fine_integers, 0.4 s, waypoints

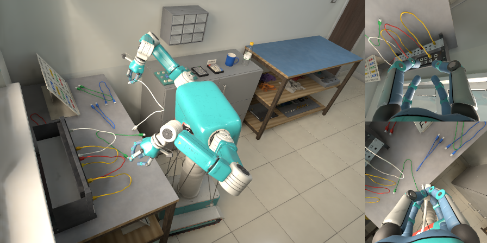R 394 -252 335, 32 -13 -94, -93 -21 -29, 5, tips 0 -2 122, 6 0 124, 0 17 123, -13 0 122. L 477 297 325, 54 -21 -82, -31 86 -42, 36, tips 0 25 123, 25 0 123, 0 -25 123, -25 0 123. Base. Camera 644 985 1164, -34 -68 -66, -93 33 14
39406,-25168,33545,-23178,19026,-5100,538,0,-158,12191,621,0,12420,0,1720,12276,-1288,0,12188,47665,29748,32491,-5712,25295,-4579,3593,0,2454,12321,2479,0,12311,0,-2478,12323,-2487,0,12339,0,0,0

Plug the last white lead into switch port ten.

41065,-24718,40918,-23449,16054,-8880,0,0,1651,10887,-2505,0,9906,0,-1182,10466,1122,0,10484,47652,29760,32454,-5715,25299,-4581,3545,0,2456,12316,2443,0,12303,0,-2488,12318,-2497,0,12334,0,1,-1
